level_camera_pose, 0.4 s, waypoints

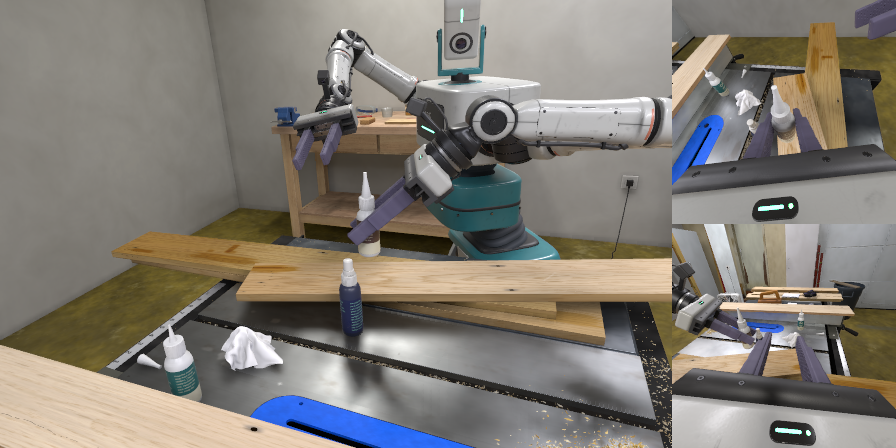R -61 190 819, -20 30 -93, -95 18 26, 45. L 16 276 660, -76 65 10, 13 0 99, 35. Camera 424, -3 37 93, 100 8 0
R485548455480530407405518526045 L504569415424565510513500599035

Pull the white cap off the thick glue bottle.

R484547449480530407405518526045 L484570429428564525533500595000
